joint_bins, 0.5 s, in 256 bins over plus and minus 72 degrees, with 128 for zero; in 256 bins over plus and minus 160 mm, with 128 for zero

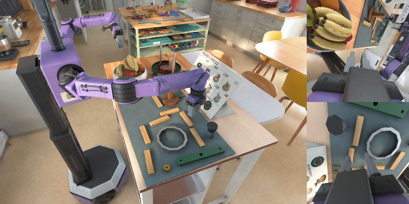R joints 113 57 57 62 -42 -101 108, 575 -501 1061, 0 0 -100, -97 -24 0, 41. L joints 129 75 65 112 -15 -85 57, 441 203 1199, 0 -71 -71, 0 -71 71, 20. Torso joints 827. Base. Camera 94 -997 1674, 35 69 -64, 89 -46 -1

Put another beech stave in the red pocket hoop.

114 123 125 117 127 144 144 111 128 128 128 128 128 128 128 54 128 128 128 128
